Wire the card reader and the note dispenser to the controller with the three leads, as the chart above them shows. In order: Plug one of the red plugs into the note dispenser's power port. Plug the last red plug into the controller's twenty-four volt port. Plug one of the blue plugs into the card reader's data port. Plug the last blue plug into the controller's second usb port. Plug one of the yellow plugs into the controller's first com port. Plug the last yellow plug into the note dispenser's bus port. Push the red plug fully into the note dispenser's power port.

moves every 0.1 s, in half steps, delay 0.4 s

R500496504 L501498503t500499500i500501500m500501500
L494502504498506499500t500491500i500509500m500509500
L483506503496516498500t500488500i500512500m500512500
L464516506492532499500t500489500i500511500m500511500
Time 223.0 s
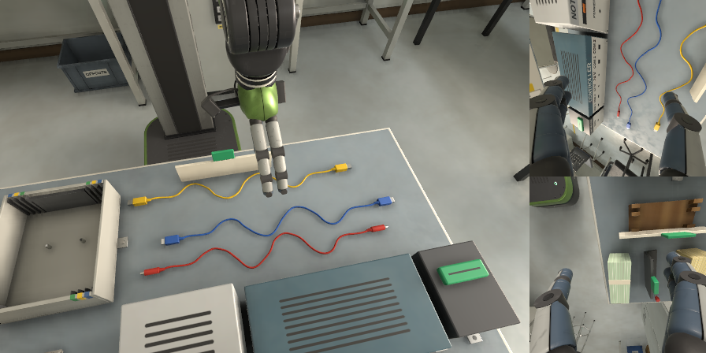C558 R324618325500600500520500402126t500425646i512574647m488574647e346536389 L502605321510588453483548586126t500575645i512426647m488426647e482543417

R503498503 L448522510488546497500t500489500i500511500m500511500
L434528515487558494500t500489500i500511500m500511500
L428530519486564492500t500489500i500511500m500511500
L428530525486568492500t500489500i500511500m500511500
L427530531489568491500t500489500i500511500m500511500
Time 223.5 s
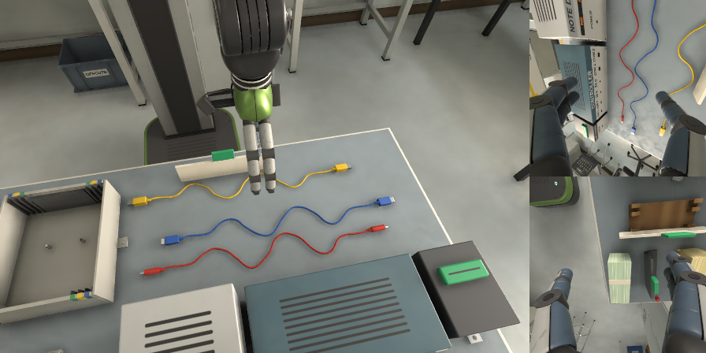C558 R324618325500600500520500402126t500425646i512574647m488574647e346536389 L496608321503586449497551586105t500562646i512440647m488440647e480546420

L429528537489568491500t500489500i500511500m500511500
L433528543490568489500t500489500i500512500m500512500
L437526549492568488500t500489500i500512500m500512500
R500496504 L440526552493568486500t500488500i500512500m500512500
L445526556494566484500t500495499i500503499m500503499
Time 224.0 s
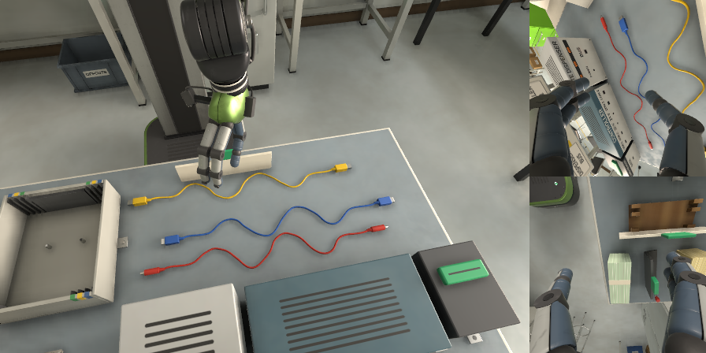C558 R325618325500600500520500402126t500425646i512574647m488574647e346536389 L480615326481582445541557571071t500545646i512456647m488456647e475554430

L449526561495566482500t500485496i500512497m500512497
L454524565495566482500t500496499i500503499m500503499
L459522567495566481500t500487497i500511498m500511498
L465522570495566481500t500503501i500498501m500498501
L469522571496566479500t500504501
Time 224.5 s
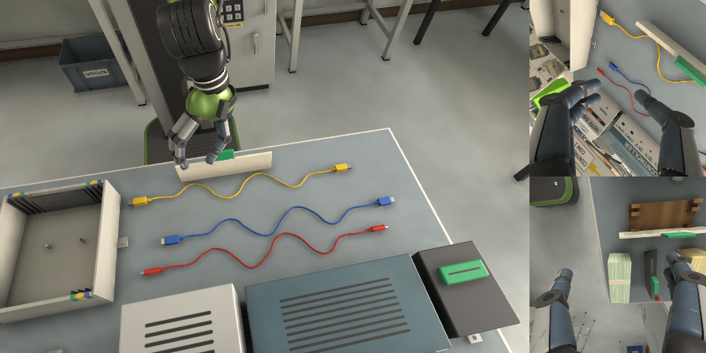C558 R324618325500600500520500402126t500425646i512574647m488574647e346536389 L466621337464582456576553537044t500530645i512470646m488470646e471560442

L475520572497566477500t500507502i500496502m500496502
L481518573498564475500i500498501m500498501
L486516572499564473500
L493514571501564474500
L498512569500562471500
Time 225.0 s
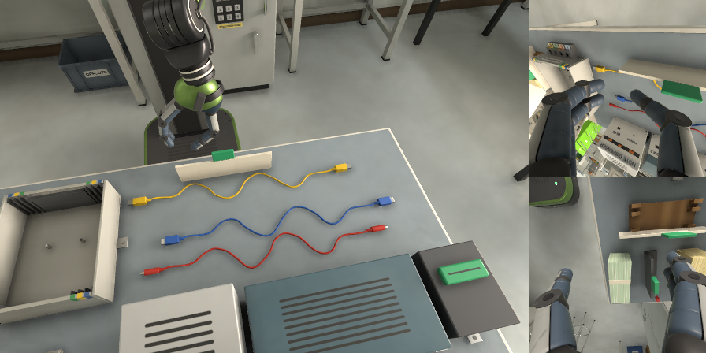C558 R324618325500600500520500402126t500425646i512574647m488574647e346536389 L458626353459587474591540493038t500528645i512473646m488473646e469564455

L504510570500562470500
L508506567501562468500
L514502563501560468500
L516498557501558468500
L519496556499556467500
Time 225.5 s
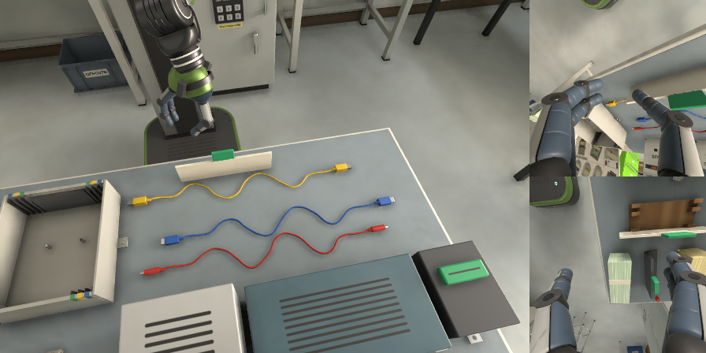C558 R324618325500600500520500402126t500425646i512574647m488574647e346536389 L456629368471595491584521449040t500529645i512472647m488472647e468567468

L517496547500548471500
L514496537499538478500
L512496523499524487500
hold
hold
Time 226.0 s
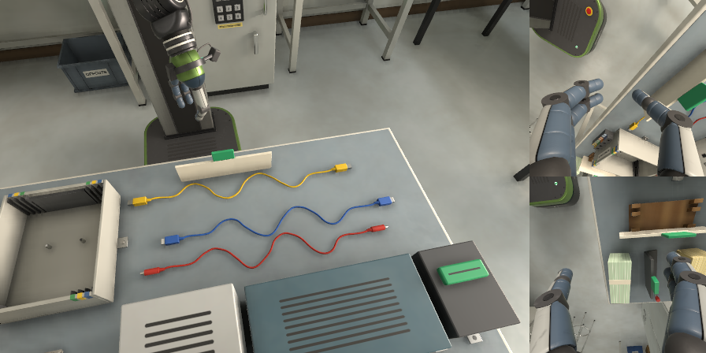C558 R324618325500600500520500402126t500425646i512574647m488574647e346536389 L460629381494600500557503418040t500529645i512472647m488472647e470567480

hold
hold
hold
L500498504
hold
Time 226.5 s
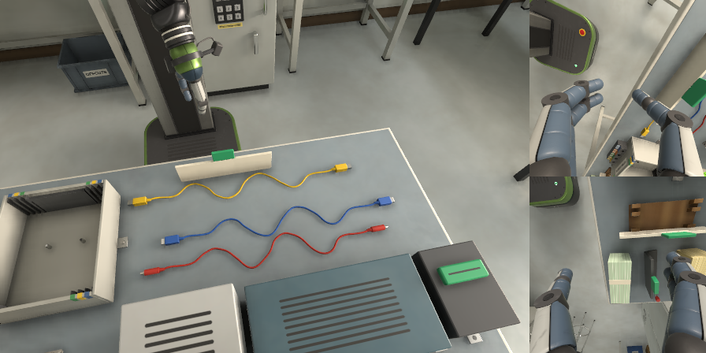C558 R324618325500600500520500402126t500425646i512574647m488574647e346536389 L461629383500600500548500412040t500529645i512472647m488472647e470567484

L502498505
hold
hold
L501500503
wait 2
B504501498
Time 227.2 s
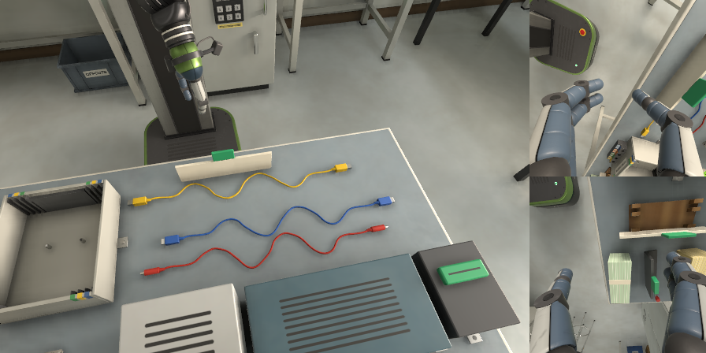C558 R324618325500600500520500402126t500425646i512574647m488574647e346536389 L462629384499600500548500412040t500529645i512472647m488472647e471567484

B512502494
B520503489
B528503486
B535504483
B541505479
B546506476
B550506474
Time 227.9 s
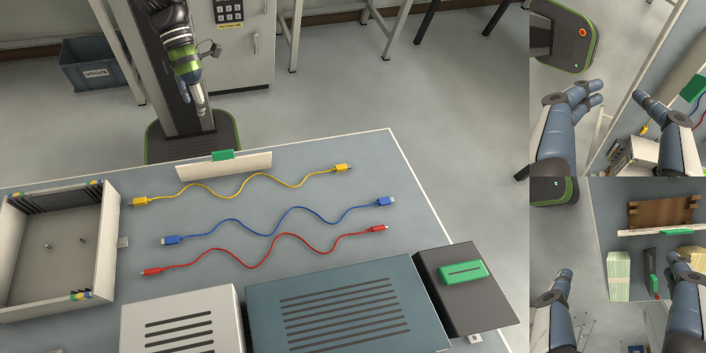C558 R323617324500600500518500402126t500425646i512574647m488574647e346535385 L461628380500600500547500411040t500529645i512472647m488472647e472567479

B553506473
B555506472
B556507471
B556507471
B555507472
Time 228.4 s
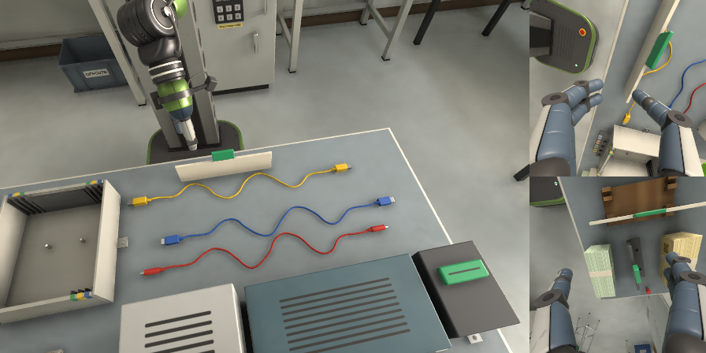C558 R317618309500600500511500401126t500425646i512574647m488574647e345535370 L459629354499600500539500408040t500529645i512472647m488472647e478567453

B552506474
B547505476
B542505478
B537505481
B530504484
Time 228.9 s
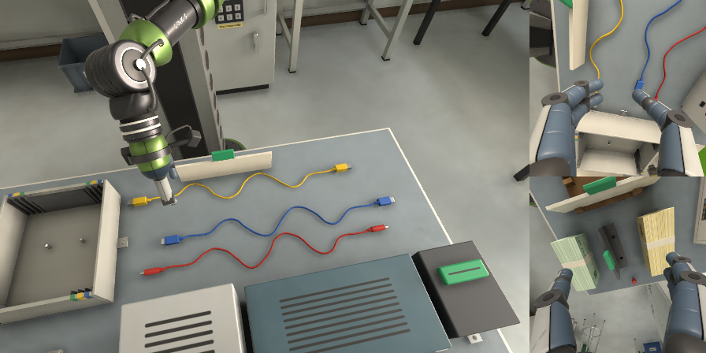C558 R307618290500600501499501400126t500425646i512574647m488574647e340536346 L453629318499600500529500404040t500529645i512472647m488472647e483567411

B523503488
B515502492
B507501496
hold
hold
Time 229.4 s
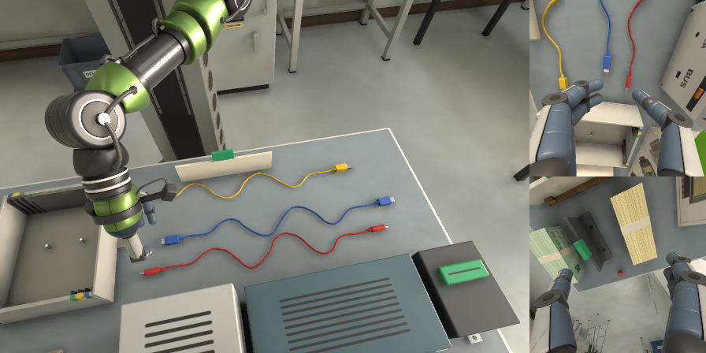C558 R298618279500600501492501400126t500425646i512574647m488574647e337536334 L446629297499600500522500402040t500529645i512472647m488472647e483567390

L500512500
L499528492
L496548483
L494556481500502500500
L494552485
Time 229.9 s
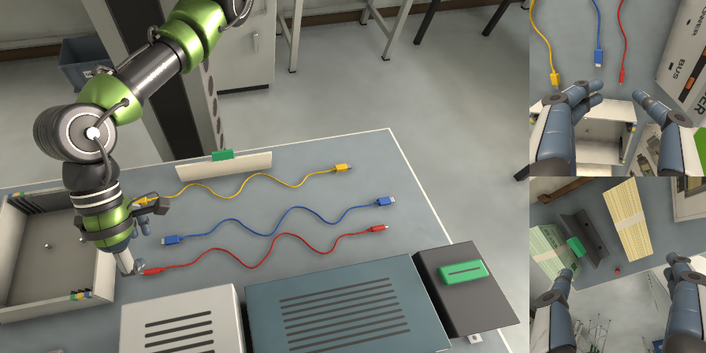C558 R297617278500600500491500400126t500425646i512574647m488574647e336536332 L445629294499600500521500402040t500529645i512472647m488472647e483567387

L497540494498502500500
L498524498
hold
hold
hold
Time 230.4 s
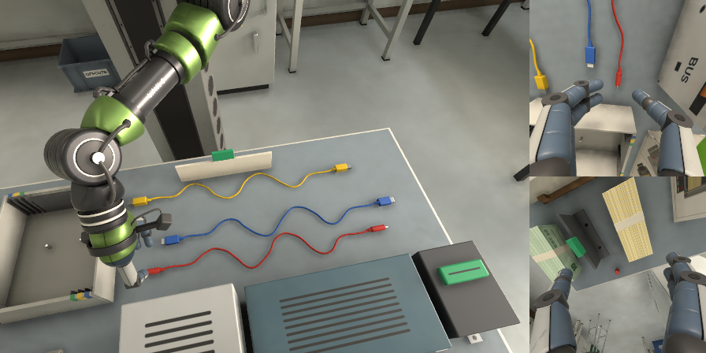C558 R297618277500600501491501400126t500425646i512574647m488574647e336536332 L444638291500600501520501402040t500529645i512472647m488472647e481567384

hold
hold
hold
hold
L504512502t500496500i500504500m500504500
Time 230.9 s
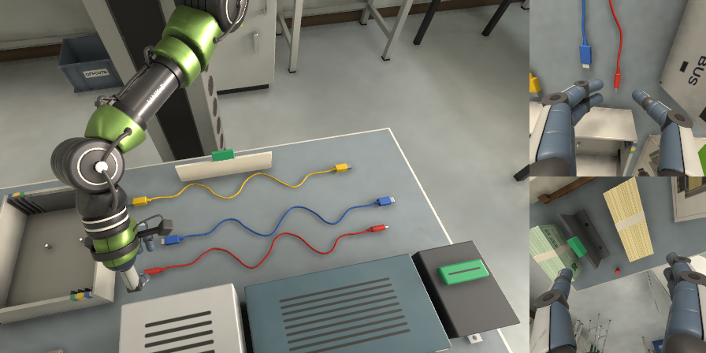C558 R297618278500600500491500400126t500425646i512574647m488574647e336536332 L444641290500600500520500402040t500529645i512472647m488472647e480567383

L504528502500502500500i500505500m500505500
L504546502t500495500i500505500m500505500
L504554502500504500500t500495500i500505500m500505500
L502550502t500498500i500501500m500501500
L502538502t500493498i500506498m500506498
L502528500500500500500t500498500i500502500m500502500
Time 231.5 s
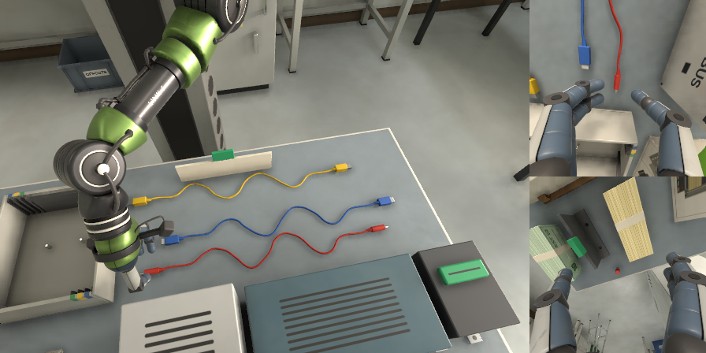C558 R297618278500600500491500400126t500425646i512574647m488574647e336536332 L444644290500600500519500402034t500526645i512475647m488475647e480567382

L502522502t500492498i500506499m500506499
L502514502t500487495i500511497m500511497
Lt500502501i500499501m500499501
hold
hold
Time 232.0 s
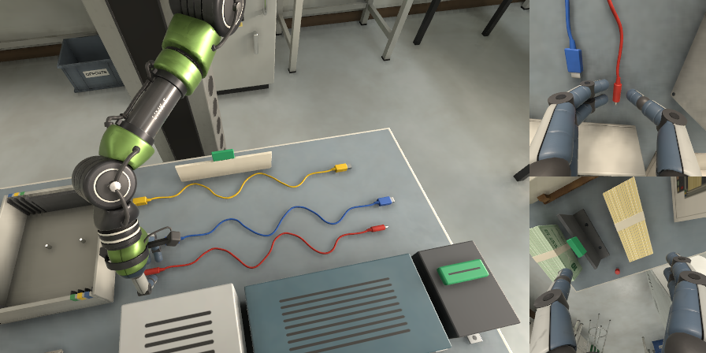C558 R297618277500600500491500400126t500425646i512574647m488574647e336536332 L444654291500600500518500402022t500520644i512480646m488480646e479567379

hold
Lm500498500
hold
hold
hold
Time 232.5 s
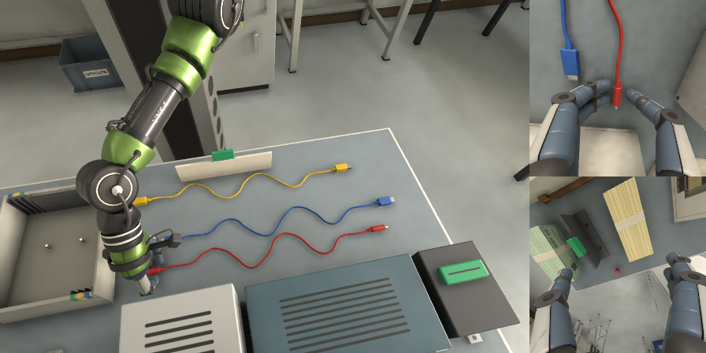C558 R297618277500600500491500400126t500425646i512574647m488574647e336536332 L444655291500600500518500402021t500520645i512481647m488482647e479567379

Li500498500
L502500500
hold
hold
L502504500
L502508500
hold
Li500501500m500501500
Lt500502501
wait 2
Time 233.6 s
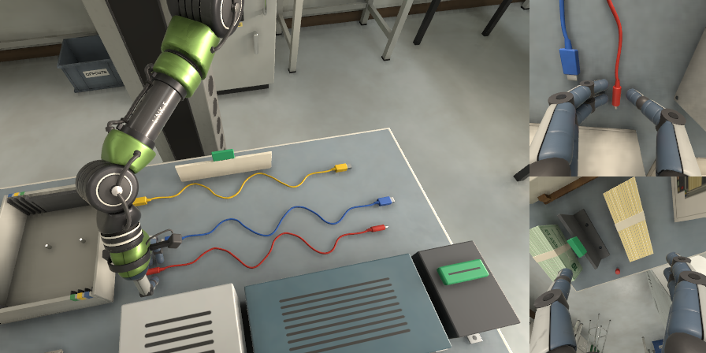C558 R297618278500600500491500400126t500425646i512574647m488574647e336536332 L444655290500600500518500402024t500520645i512479646m488479646e478567379

L502502502
L500498502500498500500i500502500
L498498504500496500500
L498502504t500503501i500501500
hold
Li500499500
hold
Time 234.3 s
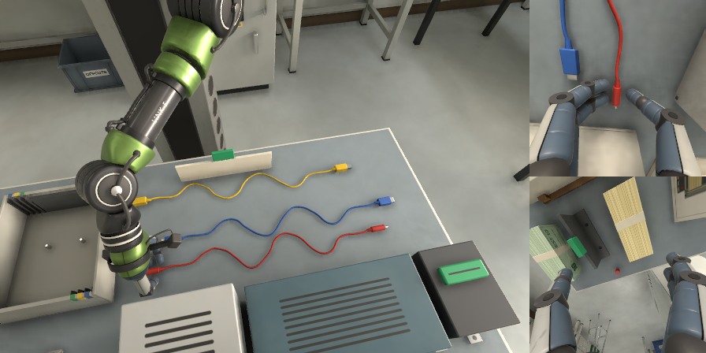C558 R297618277500600500491500400126t500425646i512574647m488574647e336536332 L444655290500600500519500402024t500521646i512480646m488480646e478567379

hold
Lt500501500
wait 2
Lt500495500i500505500m500504500
hold
Lm500504500
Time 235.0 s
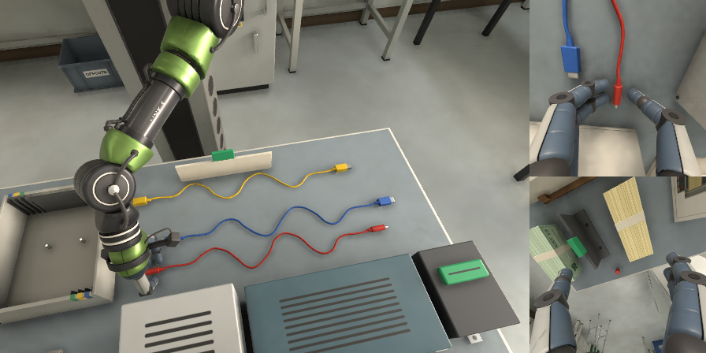C558 R297618277500600500491500400126t500425646i512574647m488574647e336536332 L444655291500600500520500402025t500522645i512480646m488480646e478567379

L502502502t500495500i500505500m500505500
Lt500495500i500505500
Lt500495500i500505500m500505500
Lt500495500i500505500m500505500
Lt500497500i500505500m500505500
L501494504500494500500t500496498i500503499m500503499
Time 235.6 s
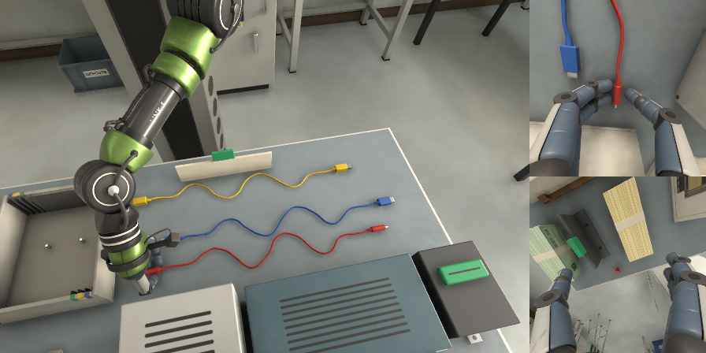C558 R297618277500600500491500400126t500425646i512574647m488574647e336536332 L443655290500600500520500402014t500517645i512485647m488485646e478567379

L503480504500484500500t500488494i500509496m500508496
L512464503500468500500t500481490i500514493m500513493
L524454503500454500500t500480489i500516492m500515492
L537454507500442500500t500481491m500515493
L549458508500436500500
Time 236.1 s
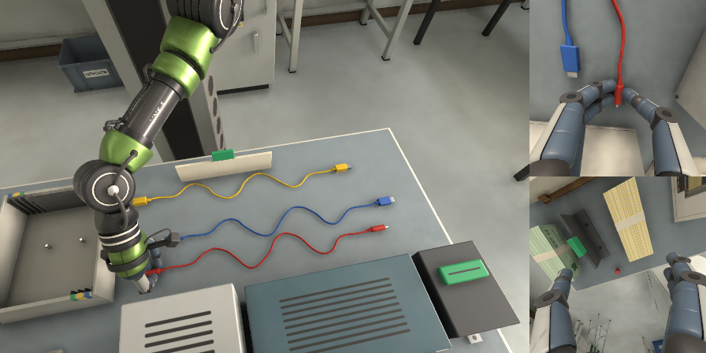C558 R297618278500600500491500400126t500425646i512574647m488574647e336536332 L444655291500600500520500402008t500514646i512489647m488489647e478567379

L555462511502432500500i500516492
L557464509502430500500
L559470509502430498500
L559478509500430498500
L559488509500432498500
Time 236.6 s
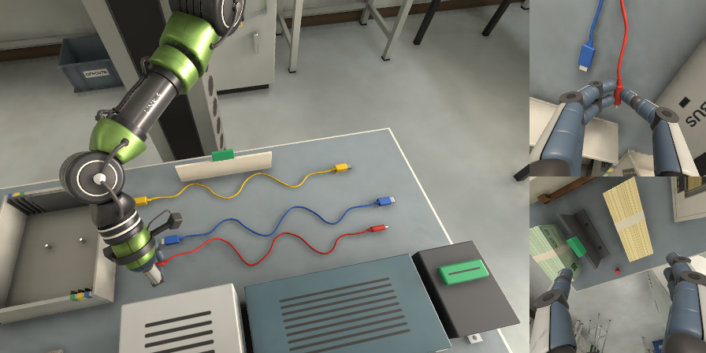C558 R297618277500600500491500400126t500425646i512574647m488574647e336536332 L449646291500600500552500415005t500511644i512490646m488489646e479567380

L559496509500432498500
L558502505502432498500
L554508501502434500500
L546510488502440500500
L537512474500446500500
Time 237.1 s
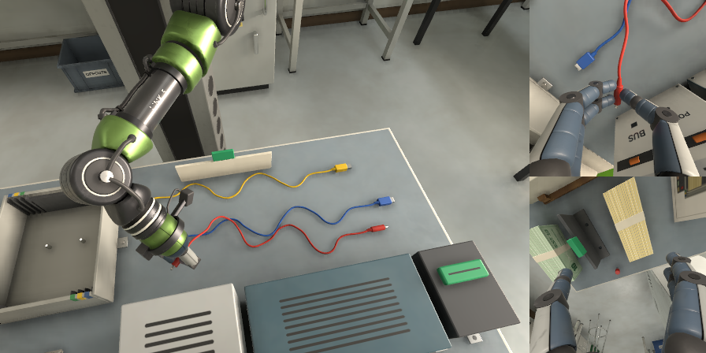C558 R297618277500600500491500400126t500425646i512574647m488574647e336536332 L463640293500600500590500457005t500511644i512490646m488489646e479567379

L527512463500454498500
L519512462500464498500
L510510469502476500500
L506506485500486500500
hold
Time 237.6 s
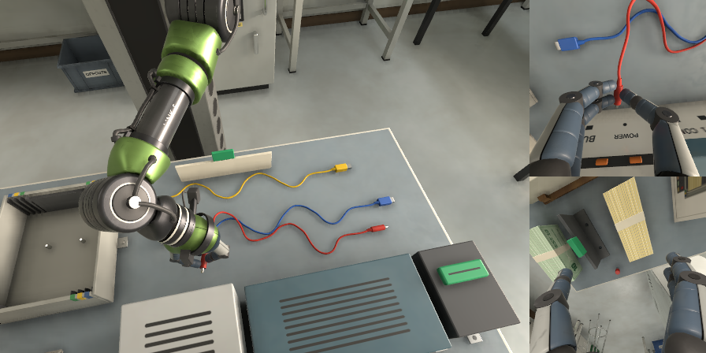C558 R297618277500600500491500400126t500425646i512574647m488574647e336536332 L473643291499600501600501503005t500511644i512490646m488489646e477566370

hold
hold
hold
hold
hold
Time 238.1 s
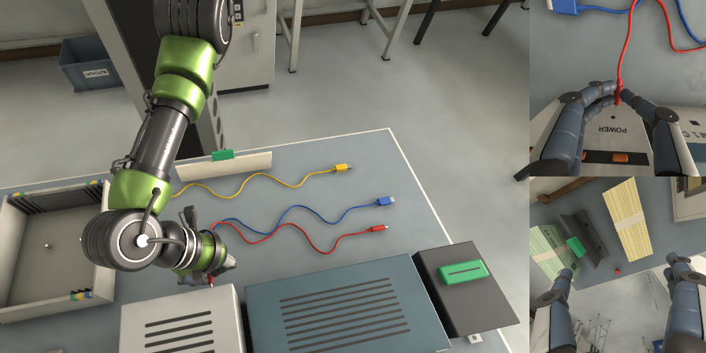C558 R297618277500600500491500400126t500425646i512574647m488574647e336536332 L475644286500600501598500518005t500511644i512490646m488489646e476565364

L501498494
L499498490
L498498486
L498498486502500500500t500483492i500517492m500516493
L500500486
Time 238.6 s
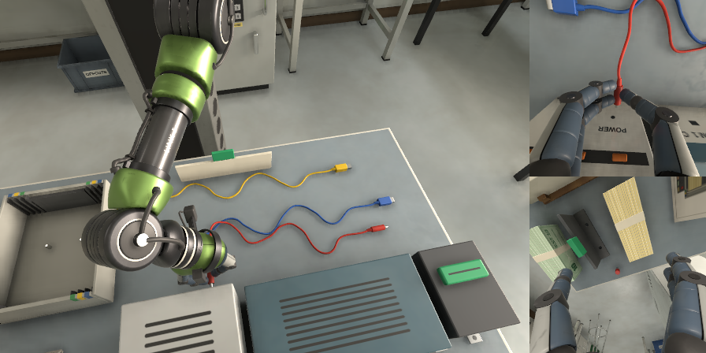C558 R297618277500600500491500400126t500425646i512574647m488574647e336536332 L474644286500600501598500518005t500511644i512490646m488489646e476565364

L502498486
L504500486
L506498485
L506498485
L504500486
